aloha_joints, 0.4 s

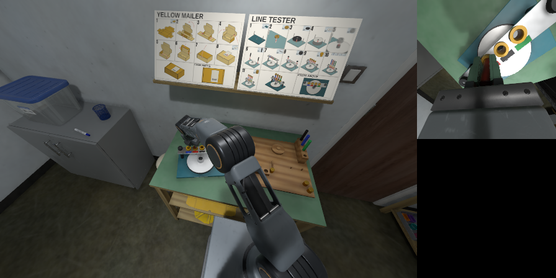R joints -44 51 73 -20 50 74, 520 374 144, 28 -9 -96, -31 -95 0, 15. Torso joints 548. Base. Camera 17 184 774, 65 15 -74, 22 -98 0
[-0.765, 0.887, 1.274, -0.346, 0.868, 1.293, 0.16, 0.548, 0.000, 0.000, 0.000]

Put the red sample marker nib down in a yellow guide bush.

[-0.766, 0.897, 1.275, -0.348, 0.858, 1.298, 0.07, 0.548, 0.000, 0.000, 0.000]
